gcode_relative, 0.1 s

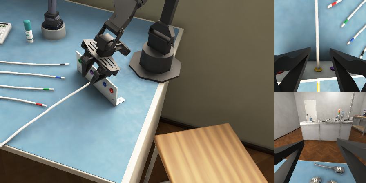R 346 -471 1017, 100 4 -8, 5 -100 3, 66. L 309 279 819, 16 -34 -93, -57 -80 20, 38. Camera 943 528 1407, -73 -10 -68, -23 97 10

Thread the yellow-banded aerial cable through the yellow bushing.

T2 G91 G1 X2.0 Y-1.3 Z15.4 A-0.7 B-1.0 C0.2 S57.3
